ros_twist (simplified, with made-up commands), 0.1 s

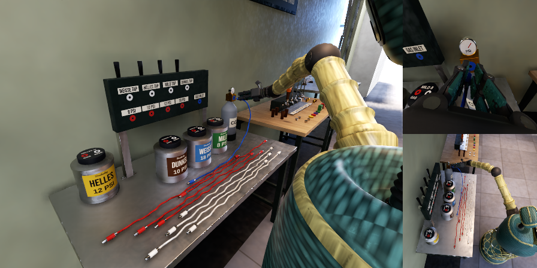R 916 -787 343, 94 22 -27, 9 -90 -43, 14. Base. Camera 81 315 638, 69 -61 -39, -66 -75 0

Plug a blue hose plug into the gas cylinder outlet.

twist: {linear: {x: 0.035, y: 0.004, z: 0.003}, angular: {x: 0.00, y: 0.00, z: 0.00}}
gripper: {position: 0.000}
cmd_vel: {linear: {x: 0.000, y: 0.000}, angular: {z: 0.00}}
